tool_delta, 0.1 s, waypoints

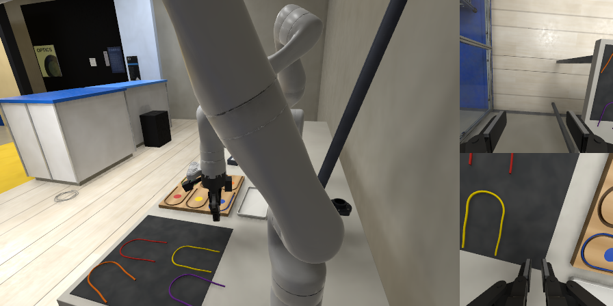R -60 446 629, 0 100 0, 1 0 100, 16. L -330 296 124, 0 100 0, 21 0 98, 85. Camera 524, -1 36 93, 100 4 0

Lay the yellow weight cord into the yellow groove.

R480415518500500530500 L500500500
